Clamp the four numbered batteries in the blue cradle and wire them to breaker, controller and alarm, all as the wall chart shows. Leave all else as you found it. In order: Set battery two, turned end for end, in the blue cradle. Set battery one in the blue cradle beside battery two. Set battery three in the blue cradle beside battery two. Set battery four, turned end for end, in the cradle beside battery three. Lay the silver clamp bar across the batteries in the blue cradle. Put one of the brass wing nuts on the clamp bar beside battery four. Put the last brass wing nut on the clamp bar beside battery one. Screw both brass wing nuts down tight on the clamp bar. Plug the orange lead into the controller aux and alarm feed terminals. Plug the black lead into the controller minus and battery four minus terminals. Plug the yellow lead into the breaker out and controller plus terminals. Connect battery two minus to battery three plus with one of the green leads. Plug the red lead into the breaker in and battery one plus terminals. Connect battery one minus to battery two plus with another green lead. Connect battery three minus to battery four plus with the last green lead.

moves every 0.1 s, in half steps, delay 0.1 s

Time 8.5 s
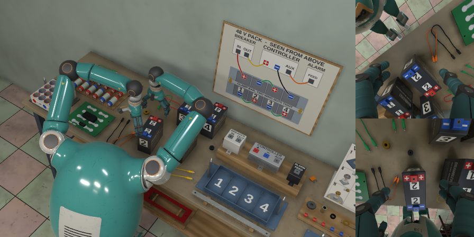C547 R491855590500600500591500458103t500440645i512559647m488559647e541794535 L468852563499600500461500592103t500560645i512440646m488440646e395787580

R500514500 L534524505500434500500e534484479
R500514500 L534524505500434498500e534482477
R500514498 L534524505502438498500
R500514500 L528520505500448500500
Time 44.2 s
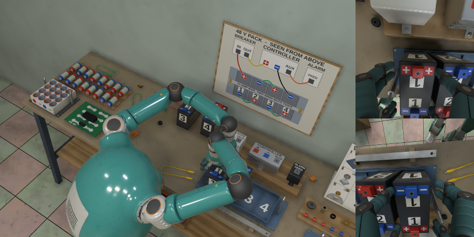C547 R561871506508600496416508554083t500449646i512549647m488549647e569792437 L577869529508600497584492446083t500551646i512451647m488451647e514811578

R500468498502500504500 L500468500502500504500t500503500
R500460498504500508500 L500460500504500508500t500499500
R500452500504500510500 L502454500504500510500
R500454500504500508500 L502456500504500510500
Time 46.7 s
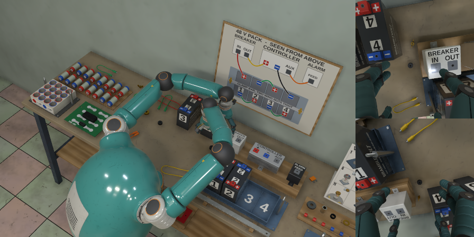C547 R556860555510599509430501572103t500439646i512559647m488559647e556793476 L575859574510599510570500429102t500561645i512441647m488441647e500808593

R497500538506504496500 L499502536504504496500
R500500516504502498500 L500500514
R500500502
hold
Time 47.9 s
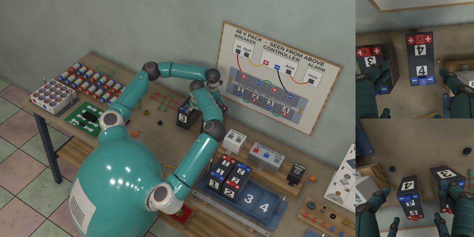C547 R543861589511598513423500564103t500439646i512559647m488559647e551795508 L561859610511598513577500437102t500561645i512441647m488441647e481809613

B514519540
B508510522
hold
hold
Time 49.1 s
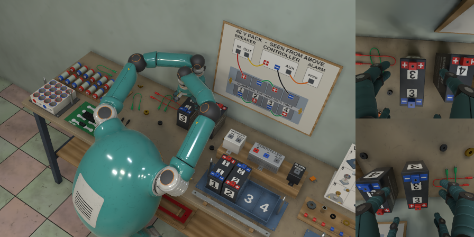C547 R530862609510598515416500554102t500440646i512559647m488559647e548795530 L545860632509598515585500447101t500560645i512442647m488441647e466809625

R498544504i500496500m500496500 L494544504i500504500m500505500
R498538502i500496500m500496500 L496540500t500499500i500504500
R498532500t500501500i500496500m500496500 L498532500t500498500i500504500m500505500
R500524500t500502500i500496500m500496500 L500524500t500497500i500504500m500505500
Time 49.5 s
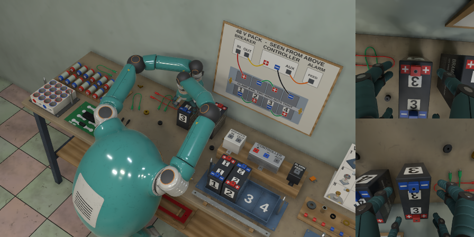C547 R529871610509599514415501553092t500445646i512554647m488554647e549800533 L544869633509599515585500447091t500555645i512446647m488447647e464813627

R502520500t500503500i500496500m500496500 L500520500t500497500i500504500m500505500
R500512500t500503500i500496500m500496500 L500512500t500497500i500504500m500505500
Rt500503500i500496500m500496500 L500506500t500497500i500504500m500505500
R500500500t500503500i500496500m500495500 Lt500497500i500505500m500505500
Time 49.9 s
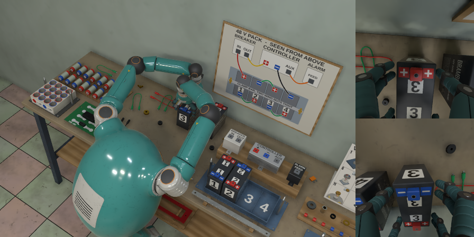C547 R529875610509599514415501553085t500448646i512550647m488549647e549802533 L544873633509598515585500448083t500552645i512451647m488452647e464815628

Rt500503500i500495500m500495500 Lt500496500m500505500
Rt500504500i500495500m500495500 Lt500496500i500505500m500505500
Ri500495500m500495500 Lt500496500i500505500m500505500
Rt500504500i500495500m500495500 L500500500t500501500i500505500m500501500
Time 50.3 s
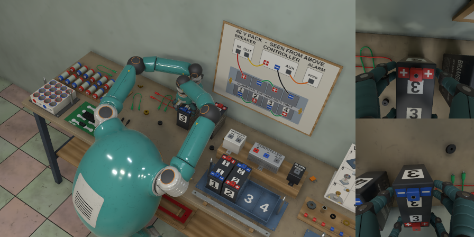C547 R529875610509599514415501553076t500451646i512545647m488544647e549802533 L544874633509598515585500447075t500548645i512456647m488457647e464815628

R500502500t500499500i500495500m500500499 Li500500499
Rt500507500i500494500m500494500 Lt500483499i500511499m500512499
Rt500526496i500482497m500481497 Lt500465494i500524496m500525496
Rt500542490i500470494m500469494 L500500500500498500500t500454487i500535492m500535491
R500500500t500545487i500466492m500466492 L500500500m500535491
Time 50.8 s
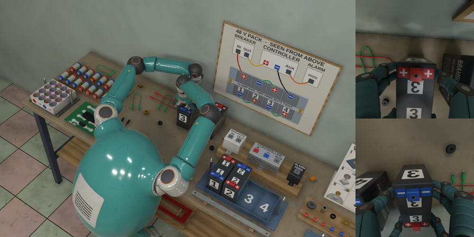C547 R529876610509599514415500553071t500454645i512541647m488541646e550802533 L544874633509598515585500448070t500546645i512459646m488459647e464815628

Rt500546486i500464491m500463491 Lt500454486i500536491m500537490
Ri500464490 Lt500455486
hold
R500498500
R500494500 L500494500
R500490500 L500490500
R498484498500500500500 L498484496
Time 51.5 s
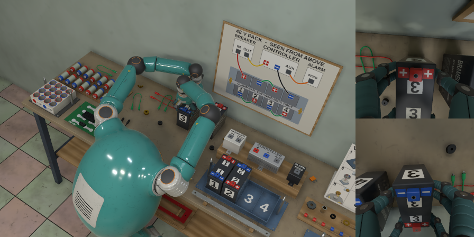C547 R529876610509599514415500553069t500455645i512541646m488541646e550802533 L544874633509599515585500448069t500545645i512459646m488459647e464815628

R494478492 L494478492
R492472488 L492474488
R490468486 L492468486
L494472488
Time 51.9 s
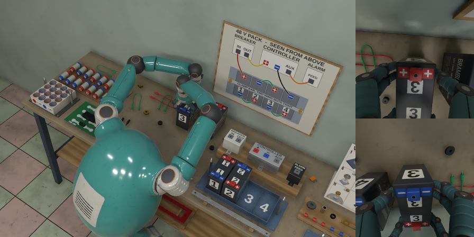C547 R529874609509599514415500553069t500455645i512541647m488541647e550800532 L543872632508599515585500448069t500545645i512459647m488459647e463815628

R496470494 L496470492
hold
hold
R496470494 L498468492
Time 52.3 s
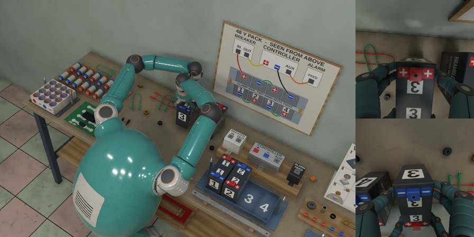C547 R528871608509599514415500553069t500455645i512541647m488541647e550798531 L543869632509599515585500448069t500545645i512459647m488459647e463813628

R496446492 L496446492
R498420488500498500500 L498420488
R500412480500496500500 L498412482500496500500
R511412466500490500500 L503410472500488498500
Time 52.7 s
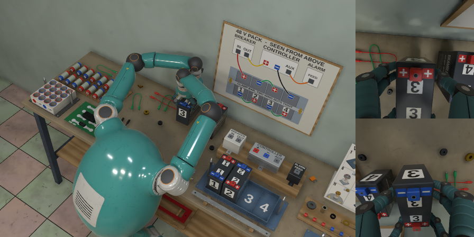C547 R528861607509599514414500552069t500455645i512541647m488541647e549795530 L543860631509599515586500448069t500545645i512459647m488459647e463810627

R525418452500482500500 L511416460502480498500e521456472
R537428439500476500500 L517426450502476498500e531464469
R541434431500472500500 L519434444500472498500e531468467
R545438429500472500500 L519438442500470498500e535464461
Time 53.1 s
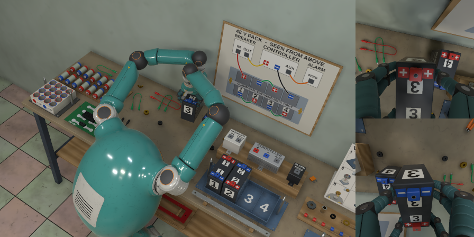C547 R535847597507599515408500538069t500455645i512541647m488541647e556788520 L545845623507598516592500462069t500545645i512459647m488459647e467802622

R545438431500470500500 L519436442502470500500e537464455
R545438431500470500500 L519436440502470498500e537468455
R543442435500472500500 L519440442500470498500e533470453
R535450445500476500500 L515448450500474498500e529474457
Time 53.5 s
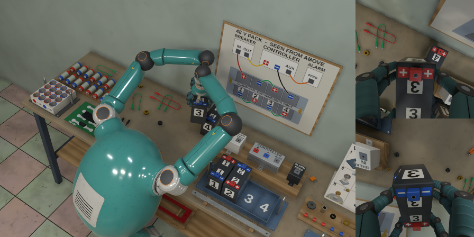C547 R546836583503599517401500517069t500455645i512541647m488541647e566785504 L550834610503598517599500484069t500545645i512459647m488459647e476796613

R525460460500482500500 L509456462502482498500e523480466
R510472478500490500500 L504468480500490498500e510488480
R498482492 Le502494492
hold
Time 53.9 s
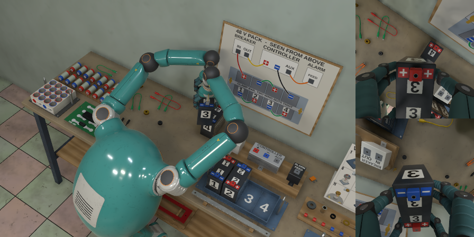C547 R551831576502599517400501506069t500455645i512541647m488541647e571784495 L553829603501599517600500495069t500545645i512459647m488459647e481792607

L496486500
hold
B500497494
B500491485
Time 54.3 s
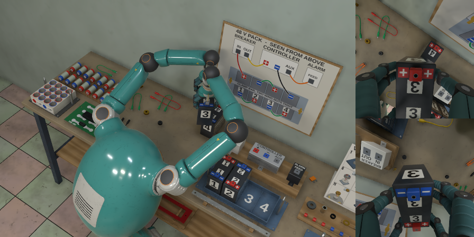C547 R551831576502599517400501506069t500455645i512541647m488541647e571784495 L553829604501599517600500495069t500545645i512459647m488459647e481792607

B500485475
B499480466
B499475457
B499471450
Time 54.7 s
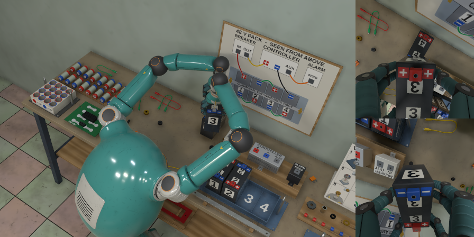C547 R562831563503599517401500514069t500455645i512541647m488541647e574784483 L566829590502599517599500486069t500545645i512459647m488459647e492792601

B499468445
B499467442
B498465440
B498465439
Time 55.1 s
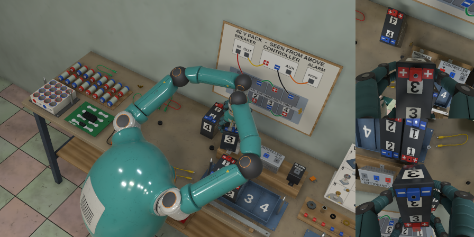C547 R581831533506599516405500531069t500455645i512541647m488541647e578784454 L589829559505599516595500469069t500545645i512459647m488459647e517792583

B498466441
B499468444
B499471450
B499475456
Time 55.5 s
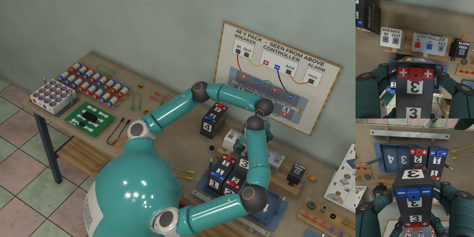C547 R594831499509599515412500547069t500455645i512541647m488541647e577784421 L606829523508599515588500453069t500545645i512459647m488459647e540792559

B499480465
B500485474
B500491483
hold
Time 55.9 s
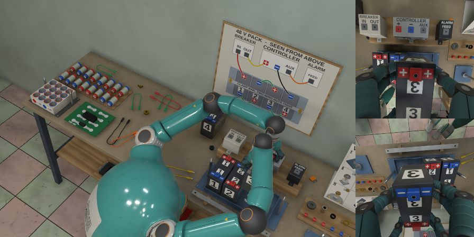C547 R598831479510599514417501556069t500455645i512541647m488541647e573784401 L613829502510599514583500444069t500545645i512459647m488459647e552792543

L494486506500498498500
hold
hold
hold
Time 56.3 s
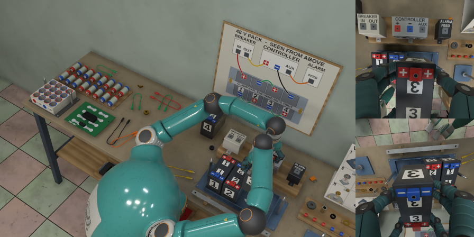C547 R598831480510599514417501556069t500455645i512541647m488541647e573784400 L613829503510599514583500444069t500545645i512459647m488459647e553792541

hold
R494486500
hold
hold
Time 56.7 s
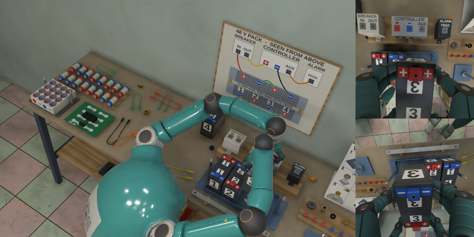C547 R598831479510599514417501556069t500455645i512541647m488541647e573784399 L613830502510599514583500444069t500545645i512459647m488459647e553792541

hold
R498500504502498500500 L498500506502498502500
R502518512502498502500 L500520512
R506542512502498506500 L502542512504498504500
R506554506504498506500 L504552508504498504500
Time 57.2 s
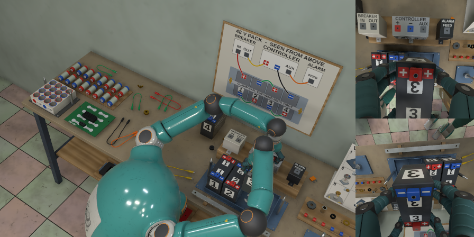C547 R598834480509599515417499555069t500455645i512541647m488541647e574786400 L613833503508598515583502445069t500545645i512459647m488459647e554794542

R504560498504500506500 L502558498504498506500
R502560494504500504500 L500558492504500504500
R502560494504500504500 L500558492504500504500
R502558494504500506500 L500558494504500506500
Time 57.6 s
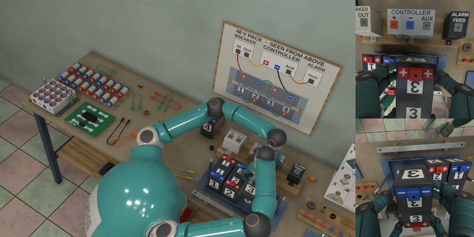C547 R600850481504598517416494554069t500455645i512541647m488541647e579794398 L615848504504598518584507446069t500545645i512459647m488459647e557801543

R502544496504500506500 L500546494
R500528496 L498528494502500502500
R498506498502502500500 L496506496
R494492498
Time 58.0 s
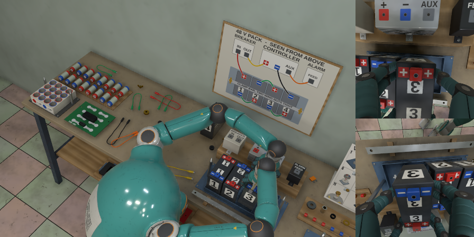C547 R602863480501598519416490554069t500455645i512541647m488541647e582800397 L616862503501598521584511447069t500545645i512459647m488459647e560808542

hold
hold
hold
R496486500 L494486498
R492490502502502502500 L492490498502502502500
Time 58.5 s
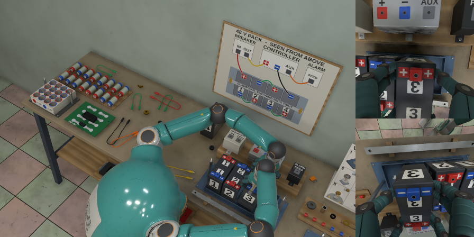C547 R601864480501598520417490554069t500455645i512541647m488541647e582801396 L616863503500598521584511446069t500545645i512459647m488459647e560808542

R490494502 L490492500
R492496500 L490494498
R494496500 L492494498
R496496500 L494496496
